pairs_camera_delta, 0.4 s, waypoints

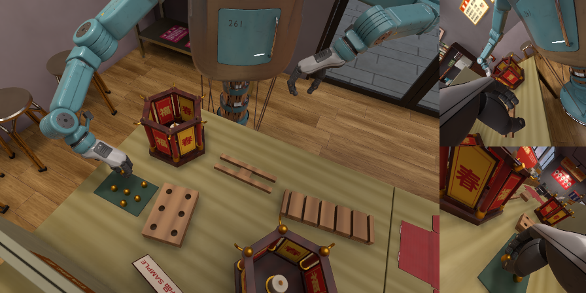R -306 78 756, -3 60 80, 95 27 -17, 11, tips 16 33 125, 24 60 125, 7 58 126. L 247 -168 718, -2 60 80, 100 -2 5, 30, tips 15 -25 125, 24 -69 125, 7 -69 125. Base. Camera 1500, 3 -60 -80

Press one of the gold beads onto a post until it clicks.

R: position x=+24 y=-105 z=-112 rotation rx=-0.1 ry=-0.3 rz=-0.4 grip=-11 thumb thumb_x=+0 thumb_y=+7 thumb_z=-2 index index_x=-1 index_y=-4 index_z=-1 middle middle_x=-1 middle_y=-5 middle_z=-2 | L: position x=+0 y=+0 z=+0 grip=+1 thumb thumb_x=+0 thumb_y=+0 thumb_z=+0 index index_x=+0 index_y=-1 index_z=+0 middle middle_x=+0 middle_y=-1 middle_z=+0
